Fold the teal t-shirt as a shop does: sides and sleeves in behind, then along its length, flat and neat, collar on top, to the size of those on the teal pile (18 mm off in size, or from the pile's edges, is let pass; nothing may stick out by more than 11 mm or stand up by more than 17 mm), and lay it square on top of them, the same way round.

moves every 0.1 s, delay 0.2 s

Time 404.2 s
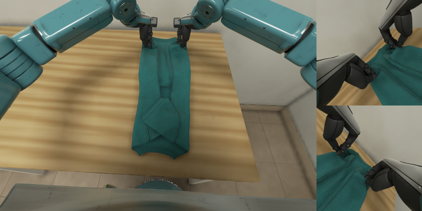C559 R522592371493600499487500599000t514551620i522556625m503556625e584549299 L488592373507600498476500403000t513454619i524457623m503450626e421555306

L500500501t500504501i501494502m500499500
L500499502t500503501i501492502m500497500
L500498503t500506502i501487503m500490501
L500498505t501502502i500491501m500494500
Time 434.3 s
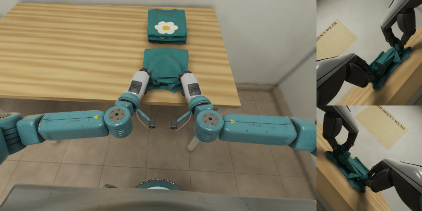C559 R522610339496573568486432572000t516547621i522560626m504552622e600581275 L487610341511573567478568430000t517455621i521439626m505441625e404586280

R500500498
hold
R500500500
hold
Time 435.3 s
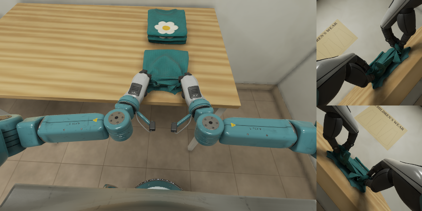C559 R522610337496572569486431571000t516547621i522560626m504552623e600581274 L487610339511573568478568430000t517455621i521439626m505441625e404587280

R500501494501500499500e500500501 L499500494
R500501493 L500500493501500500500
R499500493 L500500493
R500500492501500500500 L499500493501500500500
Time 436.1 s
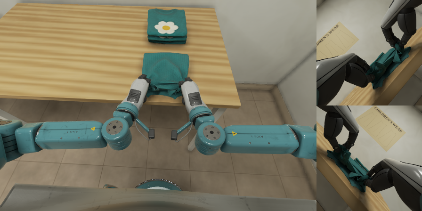C559 R522610332496571570485430570000t516547621i522560626m504552623e600583273 L487610333511571569478570432000t517455621i521439626m505441625e403588277

R499500490501500500500 L499500491
R499501490 L499500490501500500500
R500501491501500499500 L500500491
R500500491 L500501491501500501500
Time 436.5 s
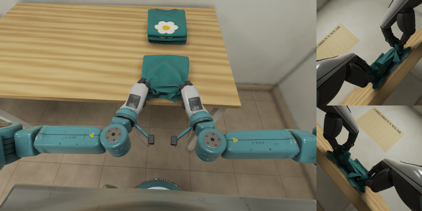C559 R522610327496570571485429569000t516547621i522560626m504552623e600584271 L487610329511571570478570433000t517455621i521439626m505441625e402589276

R500500490501500500500 L500501490501500500500
R500500490e499501498 L500500490502500500500
R500501491501500500500 L499500491
R499500492502500500500 L499500492
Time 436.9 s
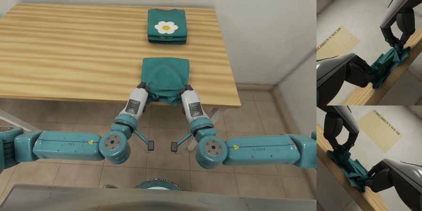C559 R522610323497569572485428568000t516547621i522560626m504552623e600585269 L487610325511569571478572434000t517455621i521439626m505441625e402590274

R499501492 L499501492501500500500
R499500492m501492496 L500501492
R500501492 L500500493
R500500493501500500500 L500500493
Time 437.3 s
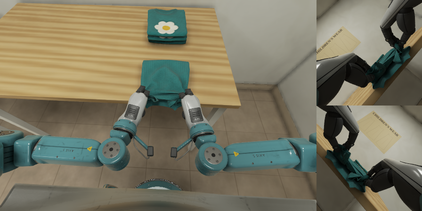C559 R521610320497568573485427567000t516547621i522560626m504552623e600587268 L486610322511568572478573435000t517455621i521439626m505441625e402592272

R500500494 L500501494501500500500
R500501495 L499500495e501501500
R500501496 L500500495e501500501
R500500496501500500500 L500500496
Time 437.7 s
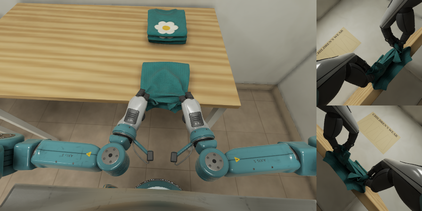C559 R521610317497567574485427566000t516547621i522560626m504552623e600588267 L486611319511567573478573436000t517455621i521439626m505441625e402593270

R499500496 L500500497
L499500498501499500500
R500500500
L500500500500500500500
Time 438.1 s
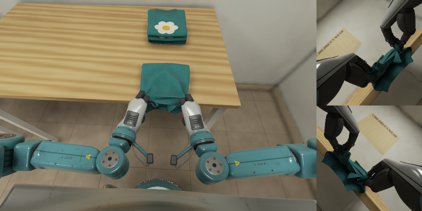C559 R521611315497567574485426566000t516547621i522560626m504552623e600588266 L486610317511567573478573436000t517455621i521439626m505441625e402593270

hold
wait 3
R499500498 L500501499
R498500496 L501501497500500499500
R499501495499500500500 L501501495
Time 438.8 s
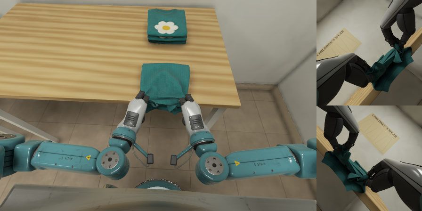C559 R521611316497567574485426566000t516547621i522560626m504552623e600588266 L486610317511567573478574436000t517455621i521439626m505441625e402593270

R500501494 L500501494
R500501495 L500502495
R500501498499500500500 L500502497499500500500
R500502500498500500500 L500501500498500500500
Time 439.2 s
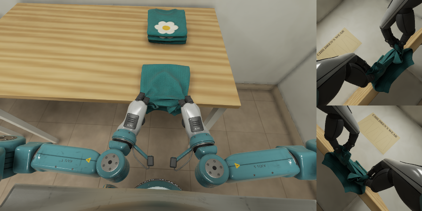C559 R521611314497567574485427566000t516547621i522560626m504552623e600589265 L487611316511567573479574436000t517455621i521439626m505441625e402594269

R500501502497500500500e499497504 L500500502497500500500
R500501504497500500500e500496506 L500500504497500500500
R500501506496500500500 L500501506497500500500
R500501508496500500500 L500502508496500501500
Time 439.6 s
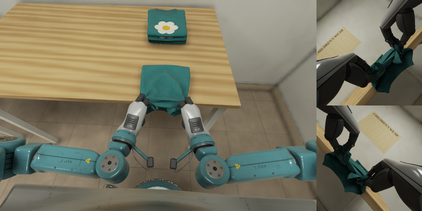C559 R521611313497569572485428568000t516547621i522560626m504552623e600589265 L487612315511569572479572434000t517455621i521439626m505441625e402594269

R501501508496500500500 L500502508496500501500
R501502508496500500500 L500501508496500500500
R500502507496500501500 L500501508496500500500
R500502507497500501500 L501502506496500500500
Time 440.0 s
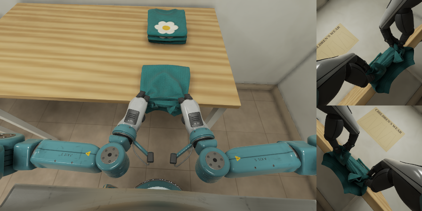C559 R521612316497573569485432571000t516547621i522560626m504552623e600587267 L487612317511572568478569431000t517455621i521439626m505441625e402593271

R501502506497500500500 L501503505497500500500
R501503504497500500500 L500503504498500500500
R500503502498500500500t504529483 L500503503497500500500t503470483
R500503501498500500500t503521489i498477490m501495498 L499503502497500500500t502478489i498522491m499511495
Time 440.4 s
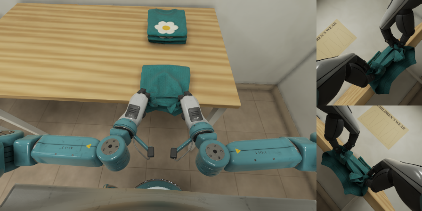C559 R521613318496576565485436575000t516547621i522560626m504552623e600586268 L487613320511576564478565427000t517455621i521439626m505441625e402592272

R501504501497500500500t500503499i498489496m500502501 L499503501497500500500t499497499i499510497m499503499
R501504500497500500500t499488503i500500499m500508502 L499504500t499510503i501501500m499499500
R501504499497501500500t499488503i503497499m500508502 L499505499498500501500t499512503i504500500m500498500e500498503
R501505498497501500500t498481503i502503499m500514503 L499505499497500501500t499516503i502496500m500494500
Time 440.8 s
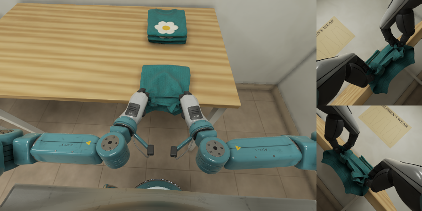C559 R521614319496579561485439578000t516546621i517561626m504552623e600586269 L487614321511579560478561424000t516456622i518439626m504441625e402591273

R501504498497500500500i502500499m500508502 L499503499497500500500t499510501i501499499m500497500
R501504497t499484501i502505500m500512502 L499503497497500500500t499513500i501493499m500492500
R500503497498500500500t500493500i501501499m500507501 L499503497t500502499i500497499m500496500
R500503497498500500500t500495500i500507499m501512500 L499503497498500500500t500504500i500491500m500491500
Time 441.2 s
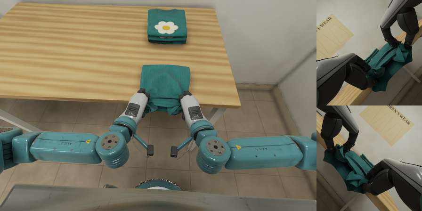C559 R521615318496581558486442580018t515531624i521564625m504563625e601586269 L486615320511581558478559422018t515470625i522437626m504437625e402591273

R500503497498500500500t501502500i499503499m501506500 L500503498t501500500i500494500
R500503497t500497500i499508500m501510499 L500503498t500505500i500491500m500490500
R500502497t500498500i499506500m500506499 L499503497t500503500m500494500
R500503497t500494500i499508500m500508499 L499503497t500506500i499492500m500491500
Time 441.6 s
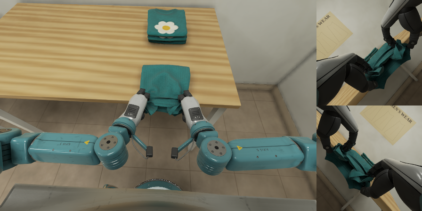C559 R521616317496582556486444581034t515523625i522570625m505574626e601586268 L486616319511582556478557421031t515475625i522429625m504429625e402591273

R501503498501500500500m499501500 L499502498501500500500
R501503498502500500500t500494500i500507500 L499503498502500500500t500507500i499493500m500492500
R500503497503500499500t500495500i500506500 L499503497502500500500t500505500
R500504497503500499500t500494500i500507500m500502500e500500499 L500504497503500500500t500506500i500494500m500498500
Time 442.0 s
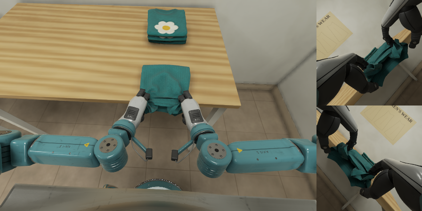C559 R522617316496582557486443581046t515519625i521579625m505581625e601587267 L486617318511582556478557421045t515480625i521420625m504420625e401591272

R500504498504500500500i500504500m500501500e500501499 L499504498505500500500i500498500
R501505498506500500500t500494500i500506500m500505500e500503497 L499504498507500500500t500506500i500497500m500499500
R501506498508500500500t500496500i500503500m500503500 L499506498508500500500i500500501
R500506498509500499500t500494500i500506500m500506500 L500506499509500500500t500506500i500498501m500496501
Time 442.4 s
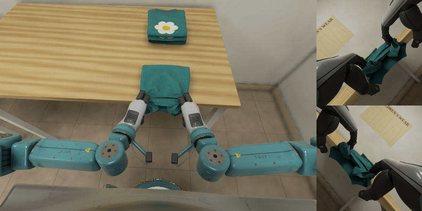C559 R522618315496579561485439578056t515513625i521586625m504582625e601588266 L485619317511579560478561424057t515487625i521414625m504416625e401592270

R500506499510500499500t501496500i500503500 L500506499510500499500
R501507500512500499500t501495500i499505500m500506500 L500507500511500499500t500505500i500497500m500495501
R501507501513500500500m501505500 L500507500512500499500i500497500m500495500
R501507502513500500500t500497500 L500507501514500499500t500503500e506505498
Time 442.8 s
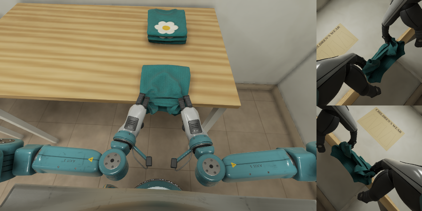C559 R522620314497570571485430569067t515508625i521591625m504589625e600590264 L485620316511570571478571433066t515492625i521412626m504412626e401594267

R500507503514500499500 L499507502514500499500e507504500
R500507503514500499500i500499501m500500499 L500507503514500500500m500500499
R500506503514500499500i500497501m500499500 L500506504514500500500m500502500
R500505504514500499500i500496501 L500505504514500499500i500501499m500502500
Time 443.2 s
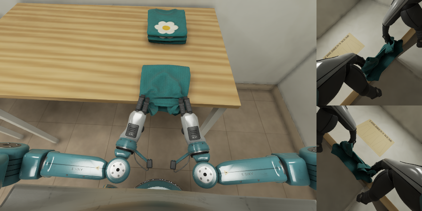C559 R522622315497554584484417553075t515504625i521595625m505593625e597593262 L485623317512554583479583449073t515496625i521408626m504407626e403596266

R500504504513500499500i500496500m500498500e489505503 L500505504513500499500
R500504503512500500500i500496500m500498500e489504504 L500504504512500500500i500502499
R501504504511500500500i501496500 L501503503511500500500m500501500
R501504504509500499500i501496500m500498500 L500503503509500499500
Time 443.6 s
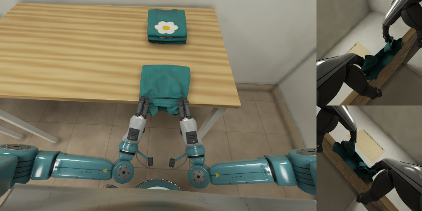C559 R522624317498538593483409537074t515504625i521594625m504592625e593596262 L485624319512538592480592465073t515496625i521408625m504409625e408599265

R500503503507500499500i500496500 L500503503507500499500i500502501m500501500
R500502502506500500500 L500503503506499500500m500501500
R500502502504500500500i500496501m499499501 L500502502504499500500
L500501501502500500500
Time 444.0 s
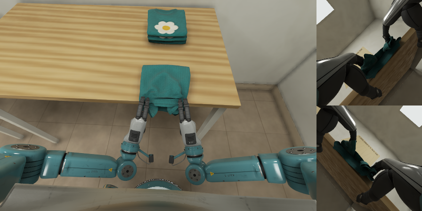C559 R522624319498522598482404521073t515504625i521592625m504591625e589598263 L485625320513522597481596481073t515496625i521409625m504409625e412600266

Ri500496501 Li501503501
Ri500495500 Lm500501500
hold
Rm501499500 Li500503500
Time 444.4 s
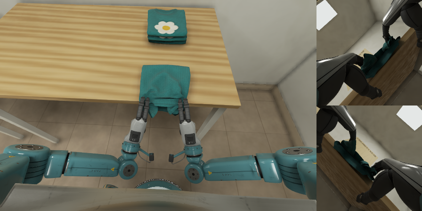C559 R522625319498518598482403517072t515504625i521591626m503591626e587598263 L485625321512517598481597485072t515496625i521409626m504409625e413601266

hold
Rm501499499 Lm500501500
L500499500
Rm500499499 L500497499
L500494497499501500500
L500492495498501500500
Ri499495500m500499500 L500492494498502500500i499501500m500499500
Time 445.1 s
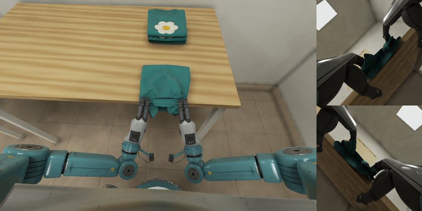C559 R522625319498518598483403517072t515504625i521591625m504590625e587598263 L485624321512518598481597485071t515496625i522410626m504410625e413601266

L500493492i499499500
L500494490499502500500i500498500
Ri500495501 L501495487
L502495485499502500500
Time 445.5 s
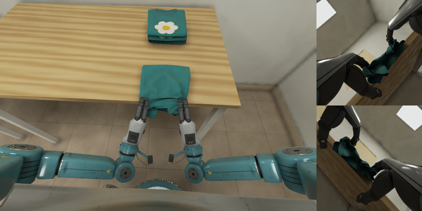C559 R522625319498518598483403517072t515504625i521590625m504590625e587598263 L485621318514520597480597483071t515496625i521412626m504410625e410600265

Rm500500501 L503496483e497499498
L503499482500502500500
L503501482500503500500
L504503481
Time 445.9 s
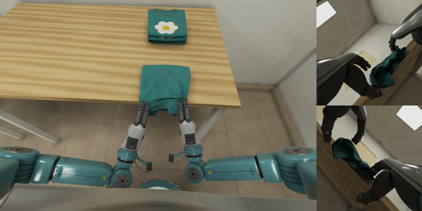C559 R522625319498518598483403517072t515504625i521590626m504590625e587598263 L486619311517522596480596482072t515496625i521410626m504409625e408599264

L504505482500502500500
L505507485500502500500
L504509489501502500500
Ri500495500 L504511492501502500500
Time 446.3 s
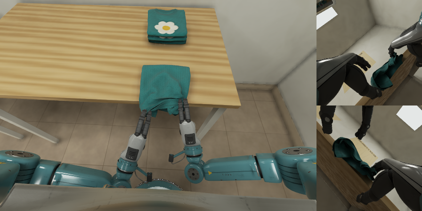C559 R522625319498518598483403517072t515504625i521590626m504591626e587598263 L488620303520522596479596483072t515496625i521410626m504409625e408601261

L504515494501502500500
Rm500499499 L504515496
L502513500501501500500
L501511503
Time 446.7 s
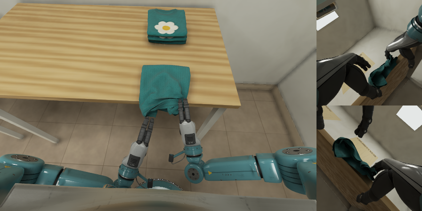C559 R522625319498518598483403517072t515504625i521590625m504591626e587598263 L490625299523520595479596484072t515496625i521410626m504409625e411603259

L501510505501500500500
L501508506
L501506507501500500500
L501505508
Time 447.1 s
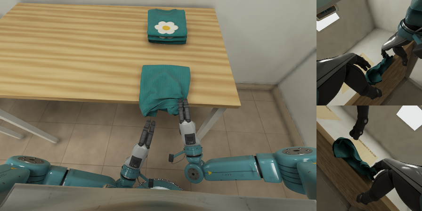C559 R522625319498518598483403517072t515504625i521590625m504590625e587598263 L490630300524519595479597486072t515496625i521410626m504409625e414604258

L500504509
L500501510
L501498510
Ri500496500 L501495510
